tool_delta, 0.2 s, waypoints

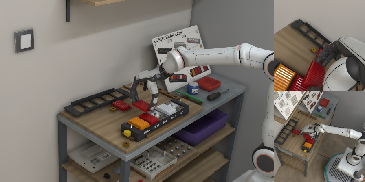R 92 850 1596, -3 100 2, -74 -4 67, 71, tips 21 20 176, 34 112 178, 9 112 178, -14 60 82, -31 59 74. Camera 969, 3 45 89, 100 -7 0

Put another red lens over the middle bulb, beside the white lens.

R466470497502499500486t500506500i500496499m500497499r500499500l500500500
